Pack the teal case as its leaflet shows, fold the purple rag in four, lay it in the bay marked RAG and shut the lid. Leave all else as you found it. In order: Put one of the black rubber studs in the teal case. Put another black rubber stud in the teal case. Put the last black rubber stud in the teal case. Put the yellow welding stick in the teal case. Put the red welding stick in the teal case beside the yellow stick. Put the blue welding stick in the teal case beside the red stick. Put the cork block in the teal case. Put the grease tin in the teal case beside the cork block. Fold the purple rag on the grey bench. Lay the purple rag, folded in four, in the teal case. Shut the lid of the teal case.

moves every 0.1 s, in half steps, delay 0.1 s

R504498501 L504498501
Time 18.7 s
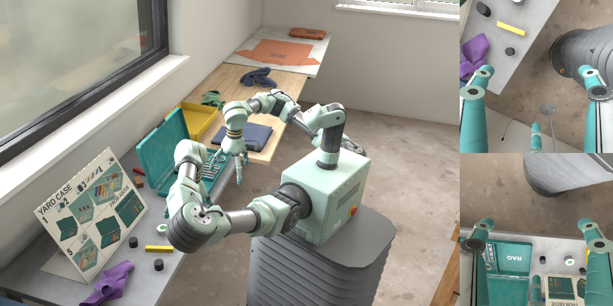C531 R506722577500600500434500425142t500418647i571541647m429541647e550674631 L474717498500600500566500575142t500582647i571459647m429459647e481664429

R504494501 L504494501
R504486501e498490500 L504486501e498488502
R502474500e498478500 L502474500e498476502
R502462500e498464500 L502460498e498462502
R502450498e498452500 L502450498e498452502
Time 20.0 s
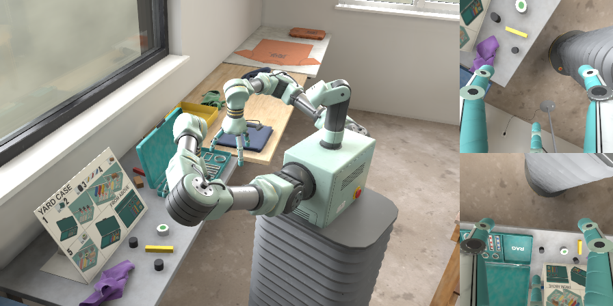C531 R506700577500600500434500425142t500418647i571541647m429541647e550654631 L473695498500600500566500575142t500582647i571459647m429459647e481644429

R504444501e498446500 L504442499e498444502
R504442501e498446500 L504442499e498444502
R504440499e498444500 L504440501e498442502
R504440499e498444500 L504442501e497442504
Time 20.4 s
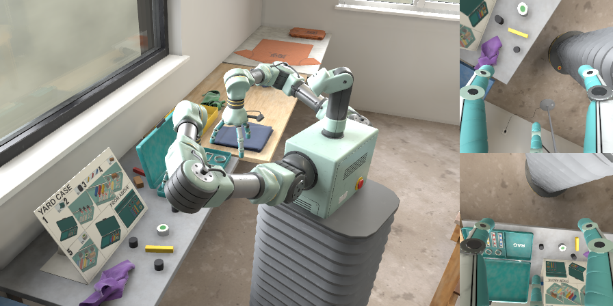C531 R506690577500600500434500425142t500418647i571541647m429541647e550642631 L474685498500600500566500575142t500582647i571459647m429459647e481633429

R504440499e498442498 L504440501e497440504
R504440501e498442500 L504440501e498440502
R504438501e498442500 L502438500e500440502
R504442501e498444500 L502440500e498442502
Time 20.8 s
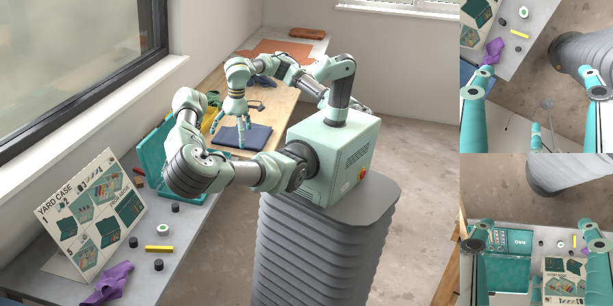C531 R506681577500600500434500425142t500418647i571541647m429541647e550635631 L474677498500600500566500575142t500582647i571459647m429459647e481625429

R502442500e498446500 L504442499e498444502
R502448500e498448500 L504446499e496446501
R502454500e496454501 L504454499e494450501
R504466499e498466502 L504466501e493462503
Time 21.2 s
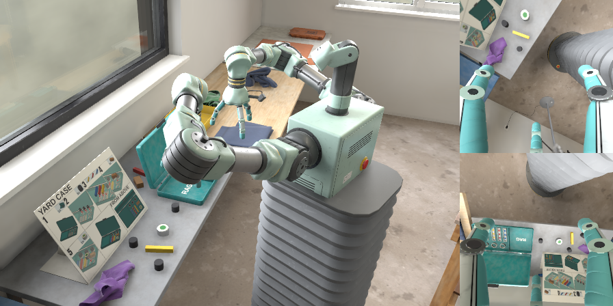C531 R506671577500600500434500425142t500418647i571541647m429541647e550624631 L473667498500600500566500575142t500582647i571459647m429459647e481614429

L504480501
hold
R504496501
hold
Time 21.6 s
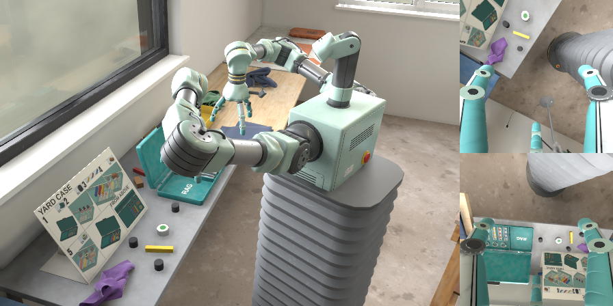C531 R506669577500600500434500425142t500418647i571541647m429541647e549621631 L474665498500600500566500575142t500582647i571459647m429459647e481612429

hold
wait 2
B500500501
B502499507
B506499516
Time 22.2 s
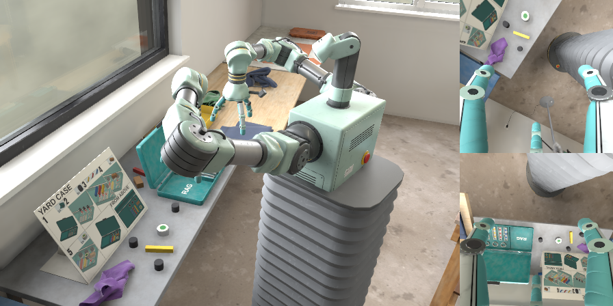C531 R506669577500600500434500425142t500418647i571541647m429541647e549621631 L474665498500600500566500575142t500582647i571459647m429459647e481612429

B510498527
B513498536
B517497546
B520497554
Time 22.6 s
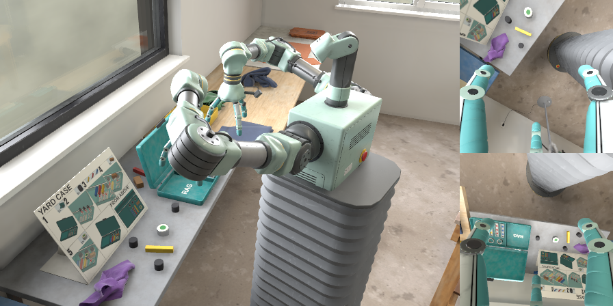C531 R500669574500600500439500421142t500418647i571541647m429541647e540621631 L473665494500600500561500579142t500582647i571459647m429459647e485611425

B523496562
B525496569
B527495575
B528496580
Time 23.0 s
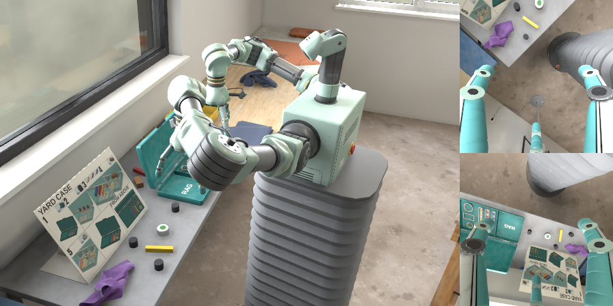C531 R487669567500600500453500412142t500418647i571541647m429541647e517621629 L474665482500600500547500588142t500582647i571459647m429459647e497612416

B530496584
B531496587
B532495588
B532495587
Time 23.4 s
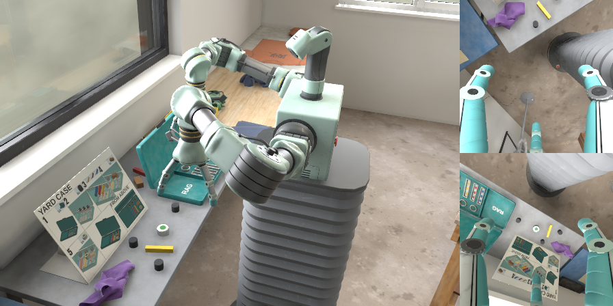C531 R469669549500600500478500403142t500418647i571541647m429541647e478621615 L479665465500600500522500598142t500582647i571459647m429459647e521612406

B532495586
B530496584
B529496581
B527496576
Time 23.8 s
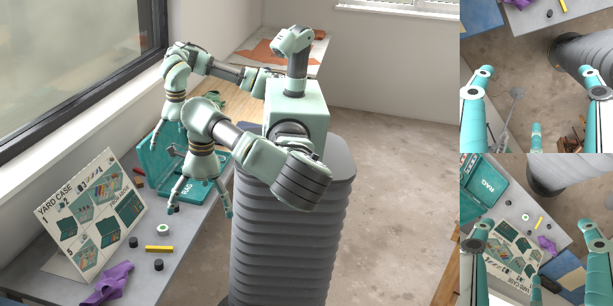C531 R458669533500600500499500400142t500418647i571541647m429541647e457621602 L485665452500600500501500600142t500582647i571459647m429459647e537612404

B525496570
B523496563
B520496556
B517497548
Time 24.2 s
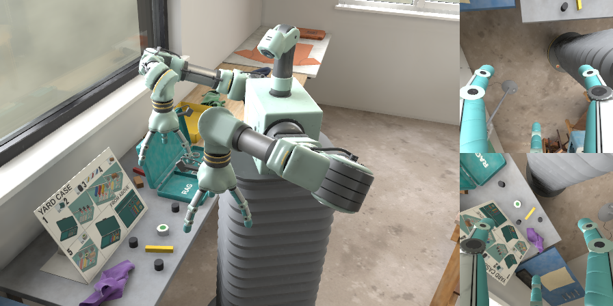C531 R452669515500600500519500402142t500418647i571541647m429541647e436621583 L495665441500600500481500598142t500582647i571459647m429459647e554612405

B514498539
B511498528
B507498518
B503499508
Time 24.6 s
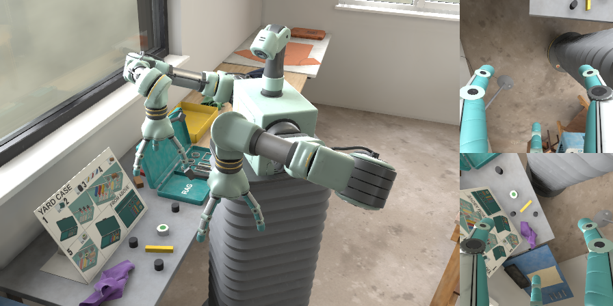C531 R449669504500600500531500405142t500418647i571541647m429541647e426621569 L501665436500600500469500595142t500582647i571459647m429459647e565612407

hold
B498502491
R498500502 L498498502 B496504481
hold
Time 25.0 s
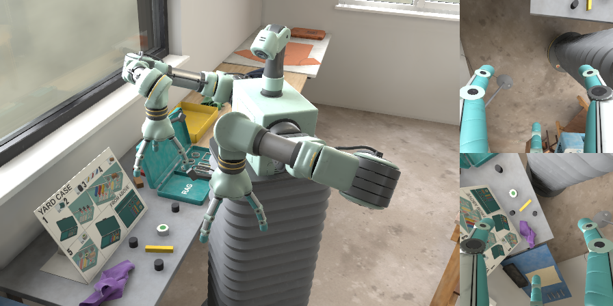C531 R450669505500600500530500405142t500418647i571541647m429541647e426621570 L501664437500600500469500595142t500582647i571459647m429459647e564612407

hold
hold
hold
hold
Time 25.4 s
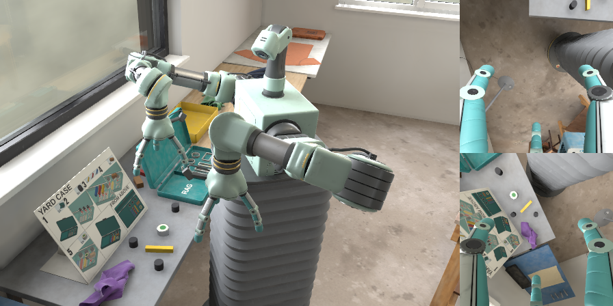C531 R450669506500600500528500404142t500418647i571541647m429541647e428621572 L499665437500600500472500596142t500582647i571459647m429459647e561612406

hold
hold
hold
hold
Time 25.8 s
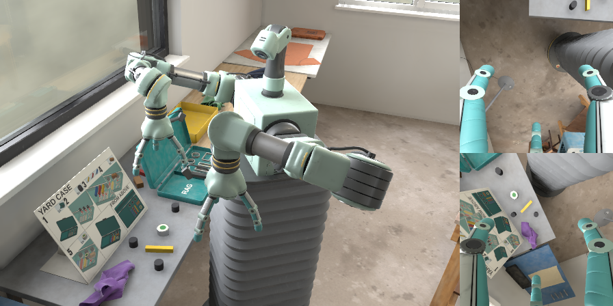C531 R449669507500600500528500404142t500418647i571541647m429541647e428621572 L499665437500600500472500596142t500582647i571459647m429459647e561612406

hold
hold
hold
hold
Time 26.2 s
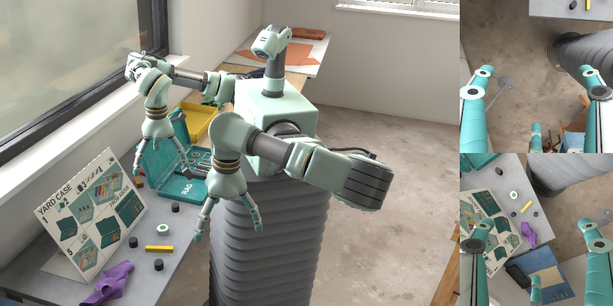C531 R450669506500600500528500404142t500418647i571541647m429541647e428621572 L499665437500600500472500596142t500582647i571459647m429459647e561612406

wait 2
B500500499
B498500495
B497501492
B496501491
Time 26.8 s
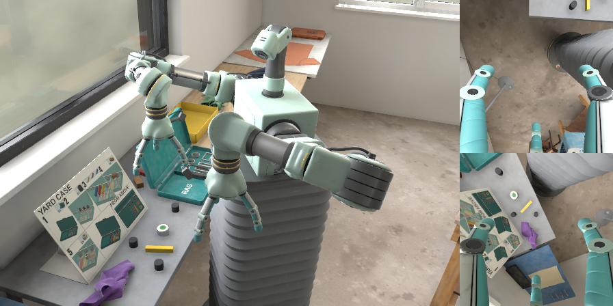C531 R449669507500600500527500404142t500418647i571541647m429541647e429621574 L498665437500600500473500596142t500582647i571459647m429459647e560612405

B498501494
R502508502t500508500i493496500m507496500 B501499503
R498530500500498500500t500512500i490494500m510494500
R494564497500496500500t500511500i491495500m509495500
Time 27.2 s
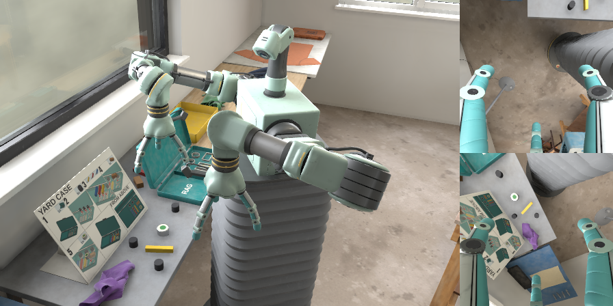C531 R450669508500600500526500404137t500423647i566538647m434538647e429622574 L499664438500600500473500596142t500582647i571459647m429459647e560611406

R493600495500492500500t500508499i491495499m509495499
R497628493500490500500t500506500i491495500m509495500
R497648491500488500500t500505500i491495500m509495500
R497656491500488500500t500506500i490494500m510494500
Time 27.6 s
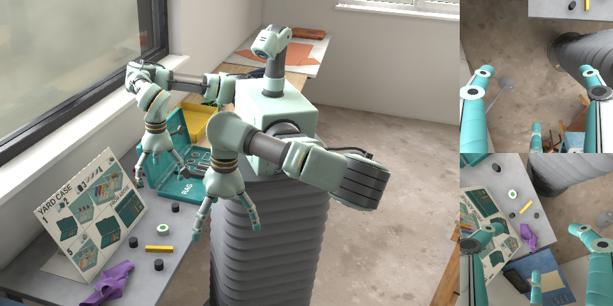C531 R448683506500600500530500405114t500434647i556532647m444532647e427631573 L498665437500600500473500596142t500582647i571459647m429459647e560612405

R495660491500488500500t500507500i490494500m510494500
R492662490500488500500t500508500i490494500m510494500
R490662490500488502500t500508500i490494500m510494500
R490662488498488502500t500508500i490494500m510494500
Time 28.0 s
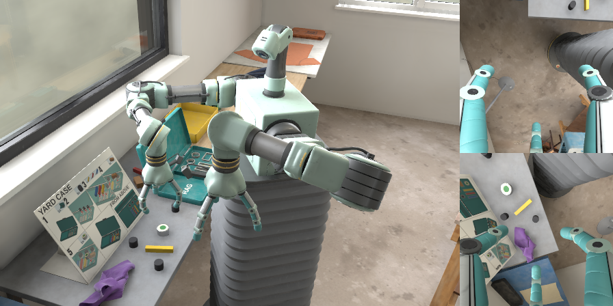C531 R447713504501600501537501407088t500443647i543525647m457525647e426653570 L498665437500600500473500596142t500582647i571459647m429459647e560612405

R492660488498486502500t500508500i490494500m510494500
R493658491498488500500t500508500i489494500m511494500
R493652493498488500500t500511500i490494500m510494500
R493634495498492502500t500512500i495497500m505497500
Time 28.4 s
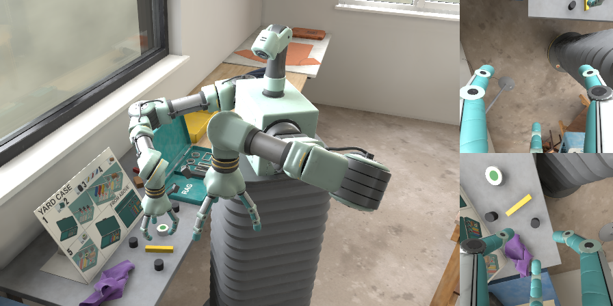C531 R446740502501600501544500410062t500454647i530517647m470517647e429670569 L498665437500600500473500596142t500582647i571459647m429459647e560612405

R494606497498494502500t500512500i496498500m504498500
R498570500t500506500
R502536500t500507498i489494496m511494496
Rt500504500i499500500m501500500
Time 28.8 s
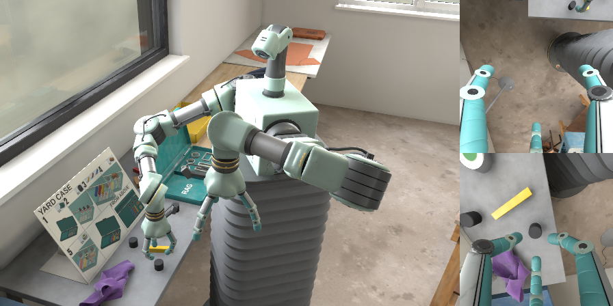C531 R445757501500600500547500412045t500466647i525514647m475514647e433680568 L498665437500600500473500596142t500582647i571459647m429459647e560612405

Rt500507498i493496497m507496497
Rt500514495i486492493m514492493
Rt500500501i504502501m496502501
hold
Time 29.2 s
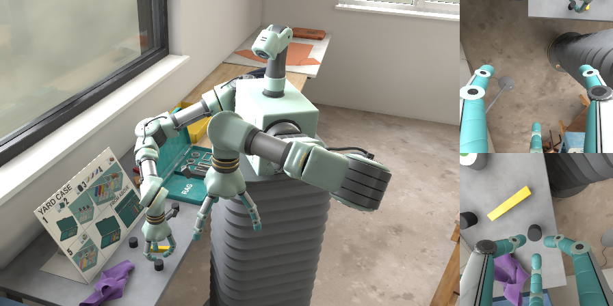C531 R445758501500600500547500412020t500478643i513508642m487508642e433680568 L498665437500600500473500596142t500582647i571459647m429459647e560612405

hold
R501496504
R501494504
hold
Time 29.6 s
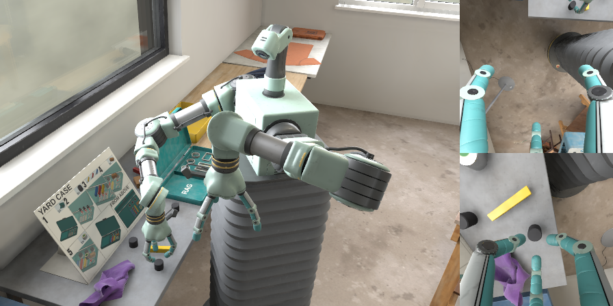C531 R445758501500600500547500412041t500471647i524514646m476514646e433680568 L498665437500600500473500596142t500582647i571459647m429459647e560612405

hold
hold
hold
R501510504
R501524508
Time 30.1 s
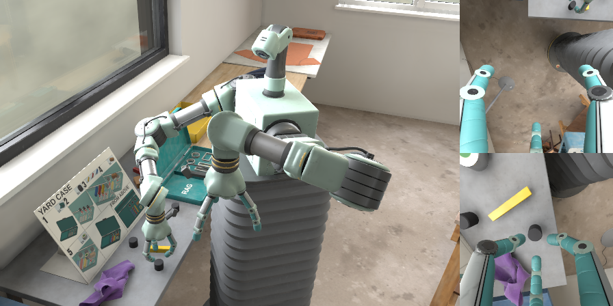C531 R445758501500600500547500412041t500471647i525514646m475514646e433680568 L498665437500600500473500596142t500582647i571459647m429459647e560612405

R500540510
R498548510
R501546506
R501540504
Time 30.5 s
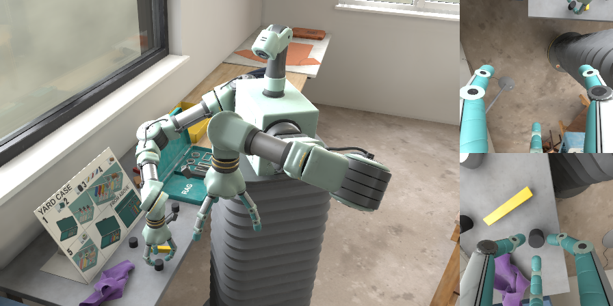C531 R444765502500600500547500412041t500471647i525514646m475514646e435684569 L498665438500600500473500596142t500582647i571459647m429459647e560612405

R502524502
R502512502
hold
hold
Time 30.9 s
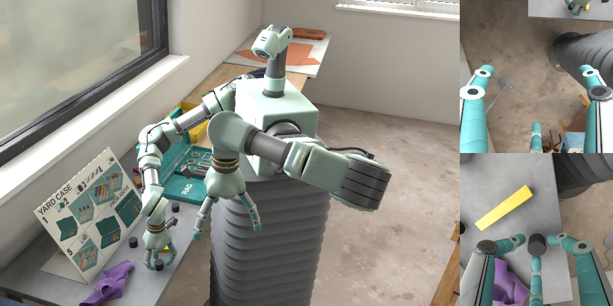C531 R444769502500600500547500412041t500471647i525514646m475514646e436687569 L498665437500600500473500596142t500582647i571459647m429459647e560612405

hold
Rt500505500i497498500m503498500
Ri496498500m504498500
Rt500506500i496498500m504498500
Rt500506500i496498500m504498500
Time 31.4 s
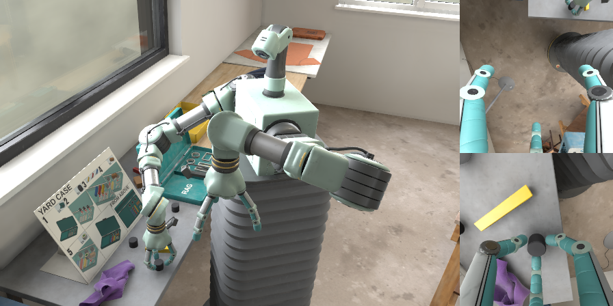C531 R445769502500600500547500412034t500475647i522513646m478513646e436687569 L498665437500600500473500596142t500582647i571459647m429459647e560612405

Rt500506500i496498500m504498500
Rt500501500i496498500m501499500
Rt500503499i497498499m503498499
Rt500507496i493495496m508495496
Rt500511495i489493494m513492494
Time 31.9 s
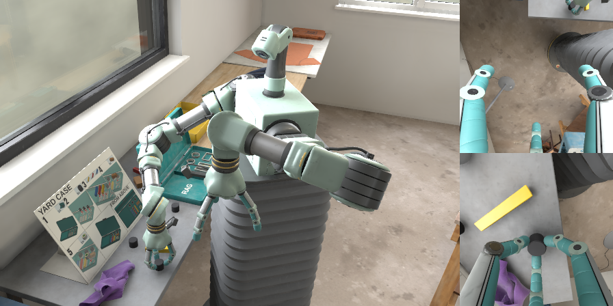C531 R445769502500600500547500412029t500479647i519512647m480512647e436687569 L498665437500600500473500596142t500582647i571459647m429459647e560612405

Ri489493494
R502494502
R502478502
R501456504
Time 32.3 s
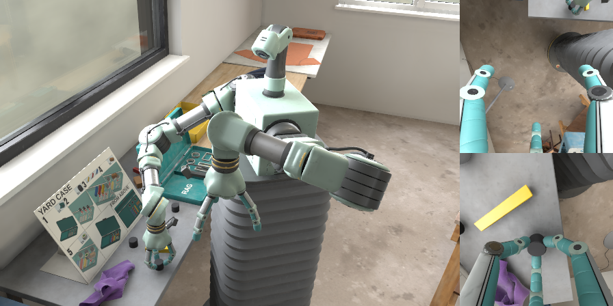C531 R445769502500600500547500412026t500480646i518511646m481511646e436686569 L498665437500600500473500596142t500582647i571459647m429459647e560612405

R502432523
R504420547
R507428588500502500500
R507446625
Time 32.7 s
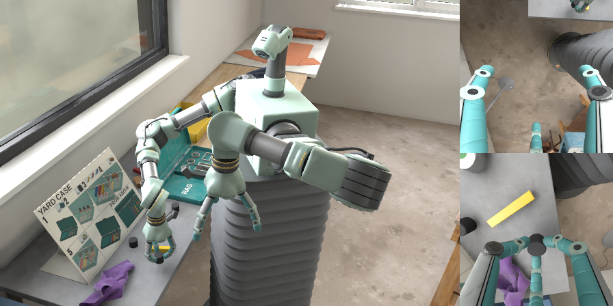C531 R445759506500600500547500412026t500480646i518511646m481511646e431680575 L498665437500600500473500596142t500582647i571459647m429459647e560612405

R508468654502504500500
R510482664
R510488666502504500500e496478650
R510492664e508478652
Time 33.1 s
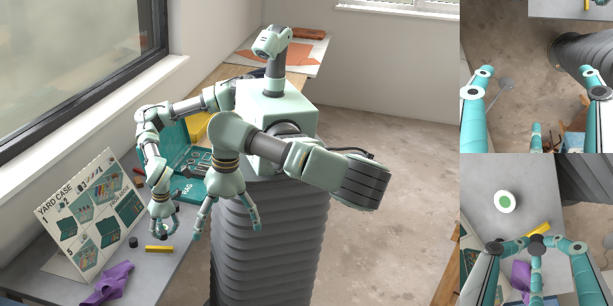C531 R446753530500600500545500411026t500480646i518511646m481511646e428676599 L498664438500600500473500596142t500582647i571459647m429459647e560612405

R510494664500504498500e520474654
R512496664500504498500
R510496664
R510496664
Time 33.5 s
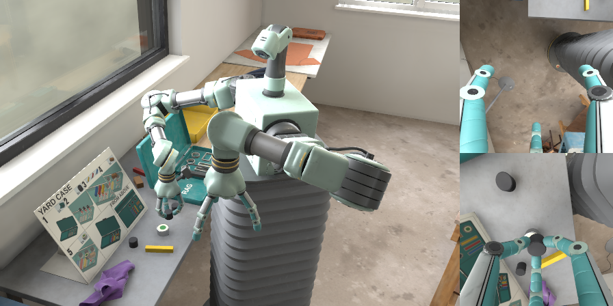C531 R447752553500600500543500410026t500480646i518511646m481511646e431673618 L498665437500600500473500596142t500582647i571459647m429459647e560612405

R510496664502502500500e572462657
R510496664502504500500e587456655
R510494664e600450647
R510494664500504500500e618448642
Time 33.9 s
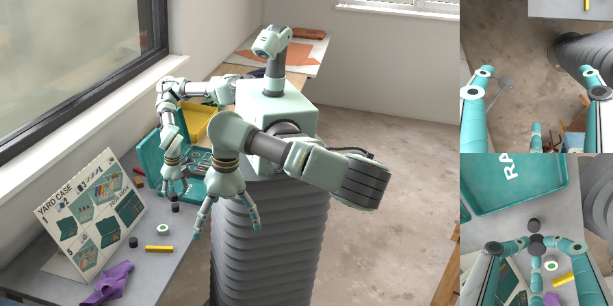C531 R449752580500600500542500409026t500480646i518511646m481511646e442667645 L498664438500600500473500596142t500582647i571459647m429459647e560612405

R510492664
R510494664500504500500
R508492664
R508494664
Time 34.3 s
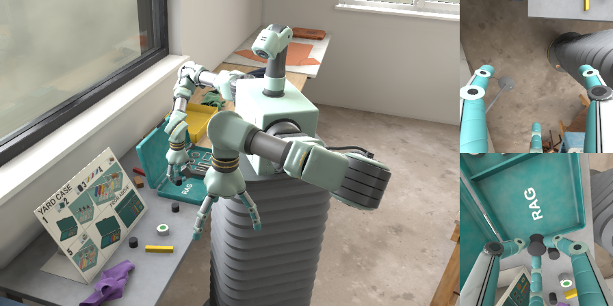C531 R450751610500600500540500408026t500480646i518511646m481511646e469657671 L498664438500600500473500596142t500582647i571459647m429459647e560612405

R508494664502502500500
R508498664
R509504658500504500500
R507514647
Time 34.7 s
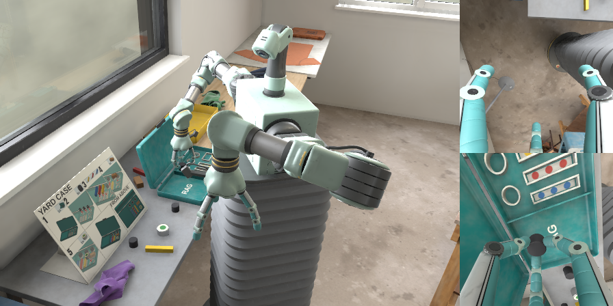C531 R452751634500600500539500408026t500480646i518511646m481511646e486652680 L498664438500600500473500596142t500582647i571459647m429459647e560612405

R507524615
R505532578
R503524541502500502500
hold
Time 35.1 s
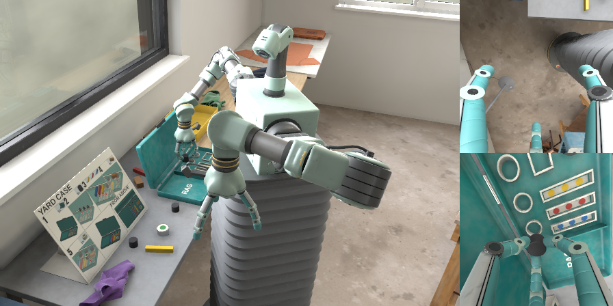C531 R453754654501600499538499407026t500480646i518511646m481511646e496648682 L498664438500600500473500596142t500582647i571459647m429459647e560612405

R501502504
hold
hold
hold
